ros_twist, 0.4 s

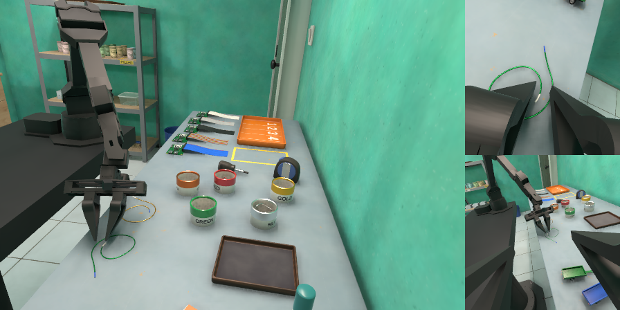R 307 -283 221, 14 95 -29, 99 -12 9, 66. L 356 15 25, 14 -66 -74, -98 -22 1, 17. Camera 624 -410 407, -6 91 -40, 99 10 7

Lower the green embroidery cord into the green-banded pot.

right_twist: {linear: {x: 0.000, y: 0.000, z: 0.000}, angular: {x: 0.00, y: 0.00, z: 0.00}}
right_gripper: {position: 0.066}
left_twist: {linear: {x: -0.001, y: -0.014, z: -0.028}, angular: {x: -0.01, y: 0.00, z: 0.00}}
left_gripper: {position: 0.011}
